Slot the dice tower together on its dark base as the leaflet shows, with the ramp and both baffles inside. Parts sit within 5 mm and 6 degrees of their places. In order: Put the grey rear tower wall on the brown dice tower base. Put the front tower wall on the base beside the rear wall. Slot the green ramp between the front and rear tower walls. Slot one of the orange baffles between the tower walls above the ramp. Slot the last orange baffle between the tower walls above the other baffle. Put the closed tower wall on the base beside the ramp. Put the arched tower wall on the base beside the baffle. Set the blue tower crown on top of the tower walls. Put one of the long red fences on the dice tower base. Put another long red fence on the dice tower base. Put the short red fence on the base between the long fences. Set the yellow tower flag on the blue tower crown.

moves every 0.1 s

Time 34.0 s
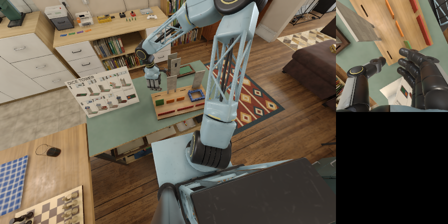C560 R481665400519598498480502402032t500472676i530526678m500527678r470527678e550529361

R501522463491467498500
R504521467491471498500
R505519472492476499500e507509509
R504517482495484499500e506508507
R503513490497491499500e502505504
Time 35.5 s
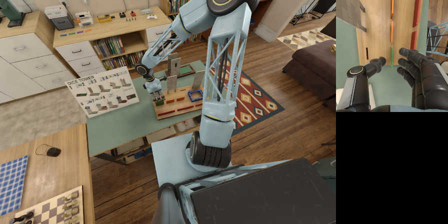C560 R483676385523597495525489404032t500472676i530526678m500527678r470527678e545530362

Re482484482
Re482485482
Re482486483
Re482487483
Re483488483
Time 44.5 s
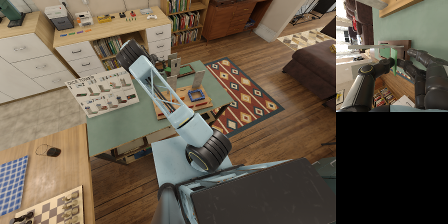C560 R493679469580559510443580480000t500496673i530549678m500518675r470548678e462582366

R513510507
R514510507
R514511506
R513511507
R513511507
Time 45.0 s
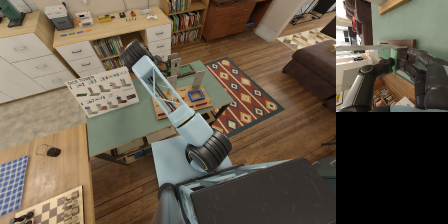C560 R501684472580559510443580480000t500496673i530549678m500518675r470548678e465584369

R514510507e502500501
R513510506e501501501
R509508505
R505506504
R503504503
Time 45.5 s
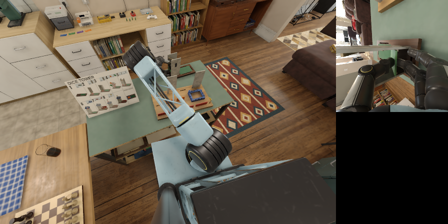C560 R506687475580559510443580480000t500496673i530549678m500518675r470549678e467586371

hold
Rr500499501
R501503502500500500500
hold
Rr500498501
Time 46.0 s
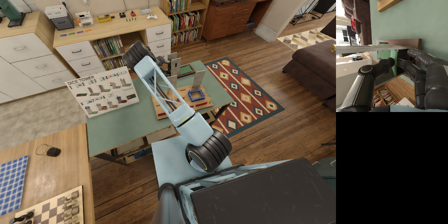C560 R506687475579560511443579479000t500496673i530549678m500518675r470549678e467586371

Rt500497499m500503499r500497501
Rt500491500m500508498
Rt500488500
Rt500490501m500509499r500497500
Rt500500501m500504501r500498499
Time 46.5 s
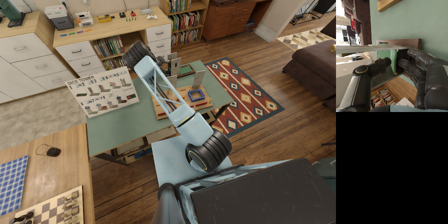C560 R506687475579560511443579479019t500485674i530549678m500528673r470548679e467586371

Rt500505500m500500501r500498498
Rt500506500m500498502
Rt500504500m500498501r500499499
Rr500499500
Rr500499501
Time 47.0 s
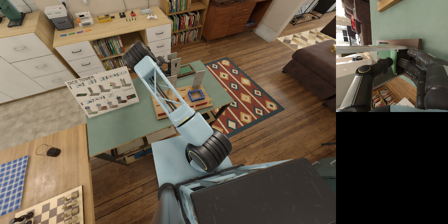C560 R506687475579560510443579479012t500491674i530549678m500526675r470549677e467586372

Rt500501500r500498503
Rr500497503
Rr500496503
R500502501t500483502i500478500m500500504r500478499
R496499500t500479502r500473497
